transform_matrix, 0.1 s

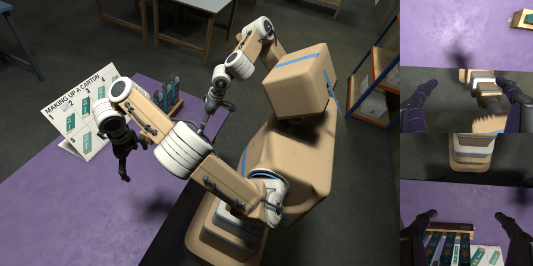R 310 -32 279, 9 0 -100, -1 100 0, 105, tips 0 -61 146, 0 60 147. L 428 287 317, -11 -12 -99, 13 -99 11, 106, tips 0 62 146, 0 -61 147. Base. Camera 133 579 961, 20 -61 -77, -90 -43 10
right matrix: -0.996 -0.009 0.093 0.310 -0.009 1.000 0.000 -0.032 -0.093 -0.001 -0.996 0.279; gripper: 0.105; thumb: 0.000 -0.061 0.146; index: 0.000 0.060 0.147
left matrix: 0.985 0.129 -0.115 0.428 0.115 -0.986 -0.124 0.287 -0.129 0.109 -0.986 0.317; gripper: 0.106; thumb: 0.000 0.062 0.146; index: 0.000 -0.061 0.147
base: 0.000 0.000 0.000

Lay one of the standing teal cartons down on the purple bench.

right matrix: -0.978 -0.018 0.207 0.343 -0.017 1.000 0.011 -0.045 -0.207 0.007 -0.978 0.258; gripper: 0.091; thumb: 0.000 -0.056 0.146; index: 0.000 0.049 0.147
left matrix: 0.935 0.278 -0.219 0.430 0.212 -0.936 -0.282 0.260 -0.283 0.217 -0.934 0.297; gripper: 0.091; thumb: 0.000 0.057 0.146; index: 0.000 -0.050 0.147
